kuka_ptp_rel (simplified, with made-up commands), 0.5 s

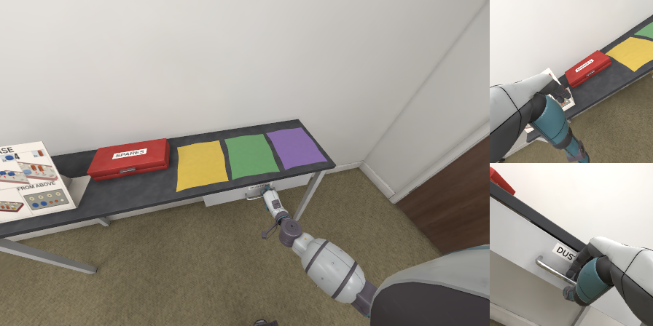R joints 3 30 -22 106 -59 -27 85, 587 -231 708, 64 0 -77, 77 0 64, 20, tips 22 37 153, 30 76 155, 6 78 155. L joints -7 52 53 131 69 -91 9, 421 550 1114, 0 0 -100, -100 0 0, 119, tips 21 13 152, 30 -130 154, 6 -130 154. Torso joints 516. Base. Head -14 48. Camera 166 -19 1487, 65 -16 -74, -24 -97 0

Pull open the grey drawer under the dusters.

R: GRIP(10.3)
R: SET_thumb({thumb_x 0.3, thumb_y 6.7, thumb_z 0.0})
R: SET_index({index_x 0.0, index_y 0.4, index_z 0.4})
R: SET_middle({middle_x 0.0, middle_y -0.5, middle_z -0.7})
